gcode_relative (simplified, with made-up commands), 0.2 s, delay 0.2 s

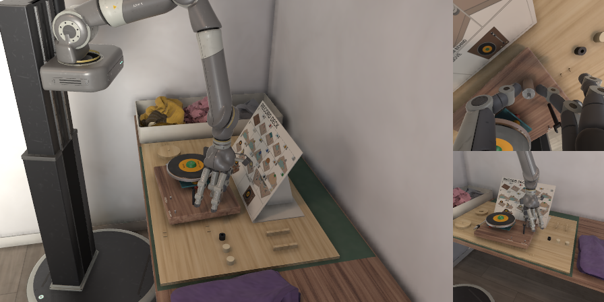R 547 -161 95, -1 -4 -100, -39 -92 4, 28, tips 0 -26 175, 30 103 172, 0 25 178, -30 104 172. Base. Camera 602 -1379 959, -3 87 -50, 100 5 3

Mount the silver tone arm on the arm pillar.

G91 G1 X0.0 Y-0.3 Z20.9 A0.0 B0.0 C0.0 S31.1
M100 (index) 0.0 2.4 -1.9
M100 (ring) 0.0 3.9 -2.8
